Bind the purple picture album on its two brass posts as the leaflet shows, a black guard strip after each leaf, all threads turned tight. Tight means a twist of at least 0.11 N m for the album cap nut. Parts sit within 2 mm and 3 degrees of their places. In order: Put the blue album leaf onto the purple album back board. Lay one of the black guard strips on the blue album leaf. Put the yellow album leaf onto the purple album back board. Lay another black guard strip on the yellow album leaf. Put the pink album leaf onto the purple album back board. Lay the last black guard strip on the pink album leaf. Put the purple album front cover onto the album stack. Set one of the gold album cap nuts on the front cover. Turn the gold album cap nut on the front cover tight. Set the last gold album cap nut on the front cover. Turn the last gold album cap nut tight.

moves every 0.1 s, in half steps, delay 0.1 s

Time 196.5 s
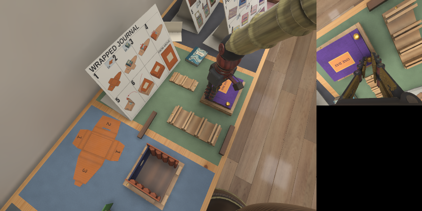C563 R555672351500600500412500453015e567519289

R499496498500622500500
R501496497500624500500
R501496497500624500500
R501496497502624499500
R501496497500618500500
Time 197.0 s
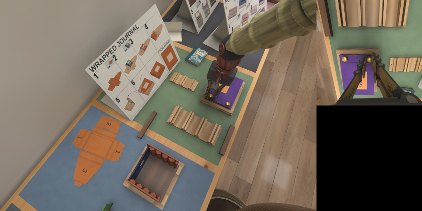C563 R555672352500600500416500555015e567519289

R501496497500592500500
R501496497500564500500
R501496497502470499500
hold
hold
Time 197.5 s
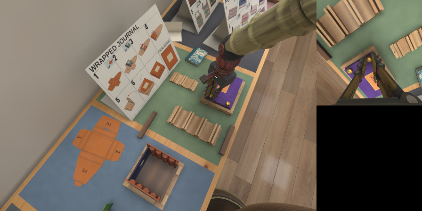C563 R555672351500600500441500580015e567519289

hold
hold
R501496497500514500500
R501496497500530500500
R501496497500538500500
